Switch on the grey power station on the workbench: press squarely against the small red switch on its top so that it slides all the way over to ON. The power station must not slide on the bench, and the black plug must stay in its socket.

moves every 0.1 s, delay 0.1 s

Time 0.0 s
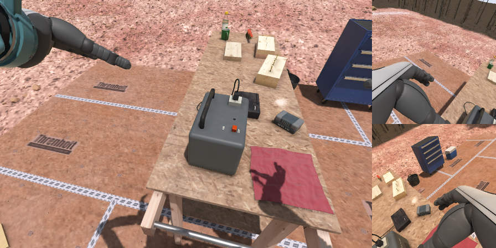C543 R594547327455556570589528535096t515488623i521606624m504606625e634530227 L464534328560559554571492431096t515512623i521394624m504394625e386526271

hold
Rt507504501i500503499m500501500
Rt537527501i501509496m500509499
Rt558557487i503525486m500522495
Rt550582467i505530479m500539482
Rt511588453i504528478m500535479
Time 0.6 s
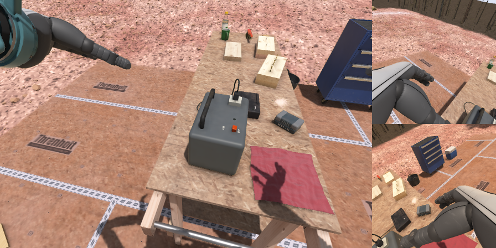C543 R594547327455556570589528535089t552511624i522615620m504616624e634530227 L464534328560559554571492430096t515512623i521394624m504394625e386526271

Rt486562463i503516484m500522484
Ri501505495
Rt487510496i499498502m501500500
Rt494494506i493476518m500478514
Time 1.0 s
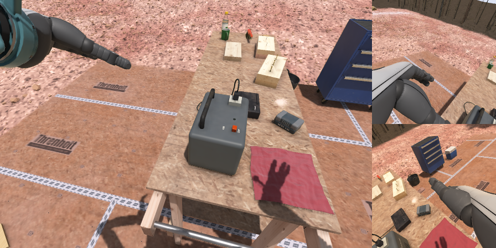C543 R594547327455556570589528535033t564598577i526640601m504652604e634530227 L464534328560559554571492430096t515512623i521394624m504394625e386526271

Rt491479512i491443526m500425517
Rt482465510i493422518m501400482
Rt471457500i497440505m502421455
Rt472463493m502466455
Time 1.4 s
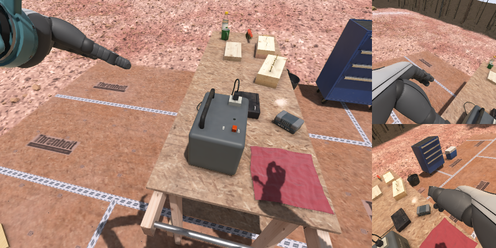C543 R594547327455556570589528535000t550582588i517584629m504578620e634530227 L464534328560559554571492430096t515512623i521394624m504394625e386526271

Rt482477494
Rt492491497i500496499
Rt497497498
R499500501500499500500t498498499i501496499m500500499
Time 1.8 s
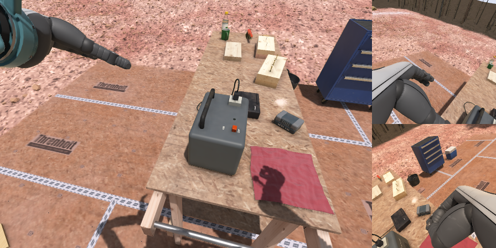C543 R594547327455556570589528535000t524546582i517552626m506544575e634530227 L464534328560559554571492430096t515512623i521394624m504394625e386526271

R497501504500497498500
R494502510500492495500t499499499
R490504517500487492500t499500499
R485506523500482488500t499500499
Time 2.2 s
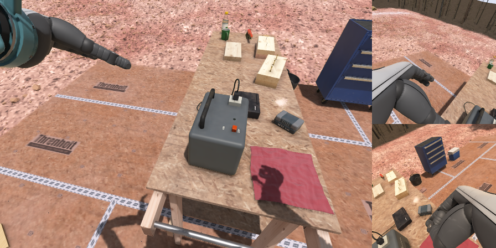C543 R593547329453558567588525540000t522544581i517548625m506544574e634531229 L464534328560559554571492430096t515512623i521394624m504394625e386526271

R481510528501478485500e503501527
R477514531502474483500e502504531
R474519533503471481500e501509535
R472523534505469479500e499512537
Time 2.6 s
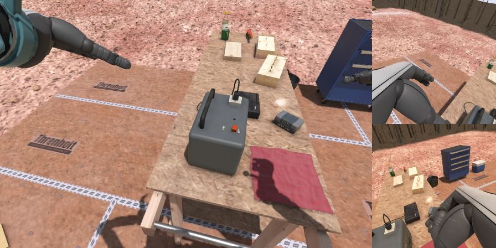C543 R585552339448567552575507566000t521544580i518548625m506544574e635532240 L464534328560559554571492431096t515512623i521394624m504394625e386526271

R470530534507468478500
R470536533509468478500
R470540530511469478500
R471544526512470478500
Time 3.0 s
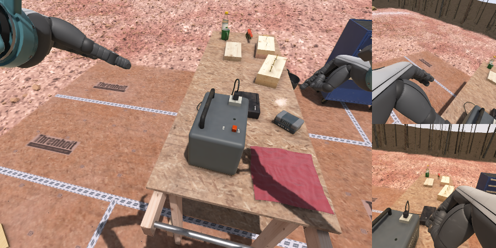C543 R573564353451580535536482592000t521544580i518548625m506544574e634539256 L464534328560559554571492431096t515512623i521394624m504394625e386526271

R472547522513472479500e489534527
R474548518514475481500e489537520
R477547513514479483500e488536515
R480543509513482485500e488532511
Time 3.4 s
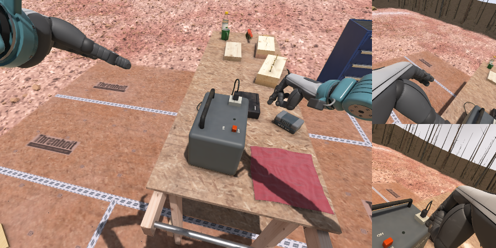C543 R561584362462587532488461591000t521544580i518548625m506544574e629553268 L464534328560559554571492431096t515512623i521394624m504394625e386526271

R483538505512485487500e489528507
R486532503510488489500e490523505
R489525501507491492500e492518503
R493516501505494495500e495512501
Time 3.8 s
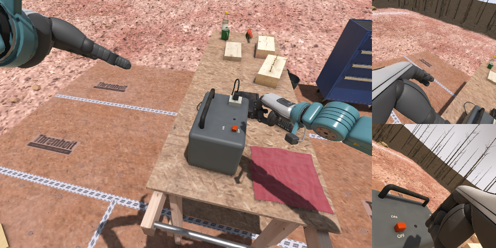C543 R554601365471587540460451577000t521544580i518548625m506544574e624565272 L464534328560559554571492430096t515512623i521394624m504394625e386526271

R497508500
hold
hold
hold
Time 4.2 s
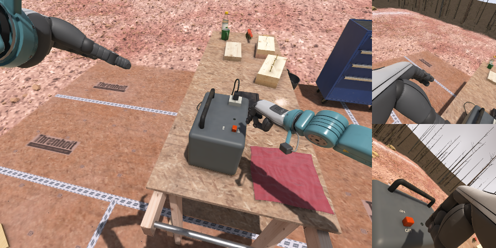C543 R552605365473586543454449573000t521544580i518548625m506544574e623568272 L464534328560559554571492430096t515512623i521394624m504394625e386526271

R498506500
R496513500
R493517500
R492516501
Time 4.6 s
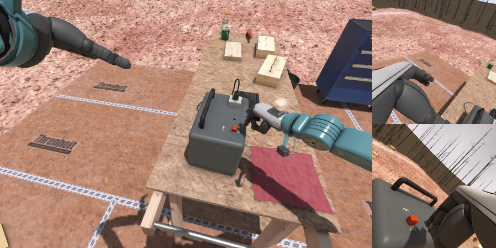C543 R551609365473586543454449573000t521544580i518548625m506544574e622570272 L464534328560559554571492430096t515512623i521394624m504394625e386526271

R491512501
R490507502
R492504503
R493502502
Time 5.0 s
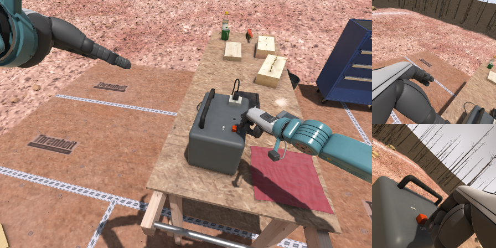C543 R547613366472586543454449573000t521544580i518548625m506544574e619575273 L464534328560559554571492431096t515512623i521394624m504394625e386526271

R495501502
R494501501
R492502501i499502501
R492503501i499503501
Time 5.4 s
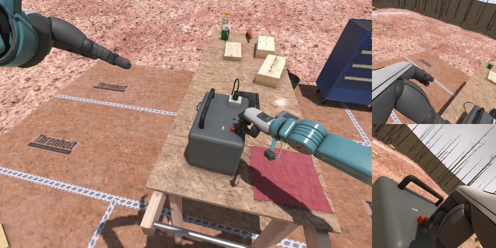C543 R545613367473586543454449573000t521544580i518546624m506544574e617577274 L464534328560559554571492430096t515512623i521394624m504394625e386526271

R493502501i499504501
R494501501
R494501501
hold
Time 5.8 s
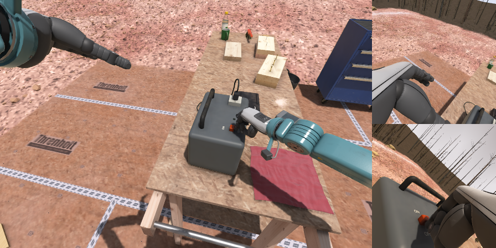C543 R544614367473586543454449573000t521544580i518545624m506544574e615578275 L464534328560559554571492430096t515512623i521394624m504394625e386526271

hold
hold
R496500500i499505502
R495500500
R494500501i499506502
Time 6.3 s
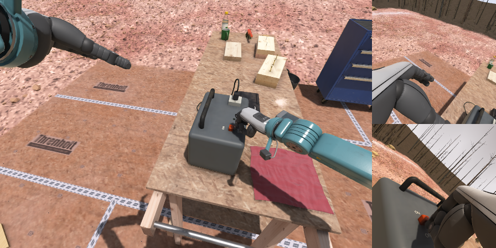C543 R543614367473586543454449573000t521544580i518545624m506544574e615579275 L464534328560559554571492430096t515512623i521394624m504394625e386526271

R493501501i499506502
R494501501i498507502
R495501501i498507502
R495500501i498507502
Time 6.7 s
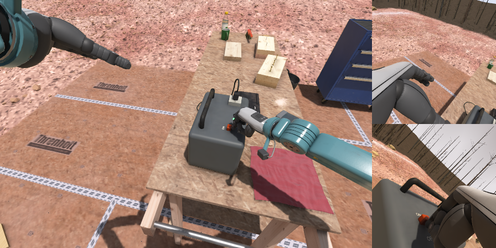C543 R542614367473586543454449573000t521544580i517547624m506544574e614580276 L464534328560559554571492430096t515512623i521394624m504394625e386526271

hold
R496500501i498507502
Ri498508502
R499500500
R502498499
R507494496i498509502
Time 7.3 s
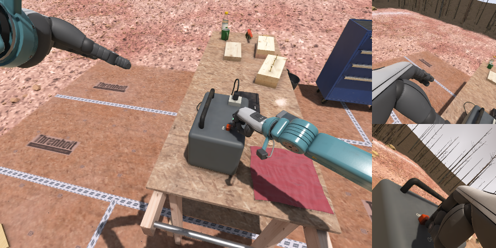C543 R541614367473586543454449573000t521544580i517547624m506544574e614580276 L464534328560559554571492430096t515512623i521394624m504394625e386526271

R511489492
R514481486i500501500
R513475483i500498499
R512472483i500498499
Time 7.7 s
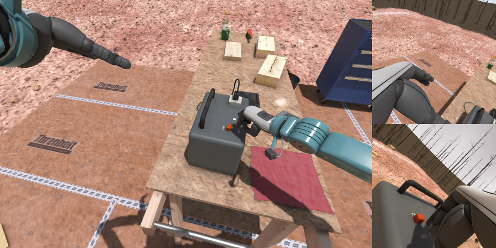C543 R545609364473586543454449573000t521544580i517550625m506544574e619575273 L464534328560559554571492430096t515512623i521394624m504394625e386526271

R510473484
R507477487
R505484491i500502501
R503492496
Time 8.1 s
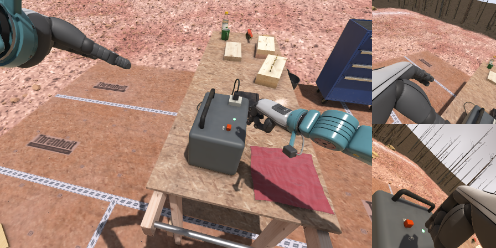C543 R550598358473586543454449573000t521544580i518546624m506544574e625566268 L464534328560559554571492430096t515512623i521394624m504394625e386526271

hold
hold
hold
hold
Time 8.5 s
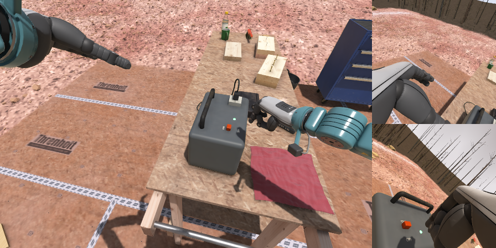C543 R551596356473586543454449573000t521544580i518548625m506544574e627564267 L464534328560559554571492430096t515512623i521394624m504394625e386526271

hold
hold
hold
hold
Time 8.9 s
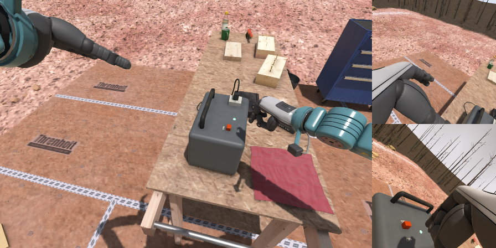C543 R551596357473586543454449573000t521544580i518548625m506544574e627564267 L464534328560559554571492430096t515512623i521394624m504394625e386526271

hold
hold
hold
hold
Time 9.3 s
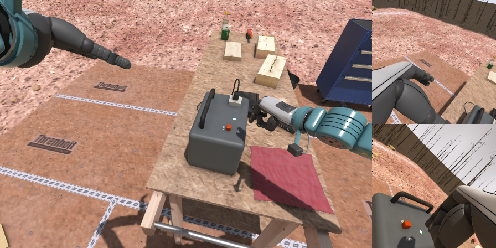C543 R551596357473586543454449573000t521544580i518548625m506544574e626564267 L464534328560559554571492430096t515512623i521394624m504394625e386526271

done
